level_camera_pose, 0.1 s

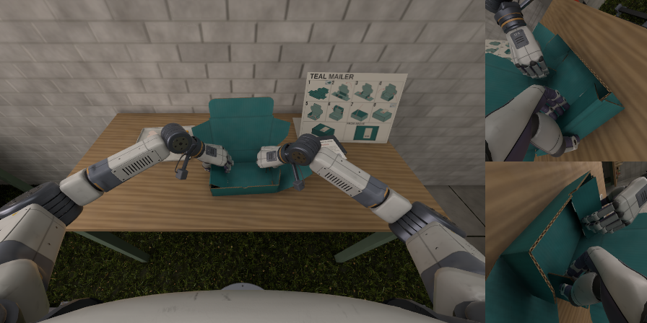R 101 542 439, 14 84 53, -99 13 5, 0, tips 13 42 123, 16 55 125, 4 53 124, -12 52 120, -28 51 110. L -97 533 408, -7 97 24, -100 -5 -6, 46, tips 15 -18 124, 21 -80 126, 4 -78 125, -12 -74 122, -27 -77 109. Base. Head 0 50. Camera 1366, 0 77 64, 100 0 0
R525635360514584553401513505000t500500500i500500500m500500500r500500500l500500500 L476633352493597524400495494046t500500500i500500500m500500500r500500500l500500500 B500500500 E500500

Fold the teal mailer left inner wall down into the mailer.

R525635360514584552401513505000t504526487i503481492m500494497r500499500 L475635352492597524400493494030t500487498i499507499m500503500l500501500
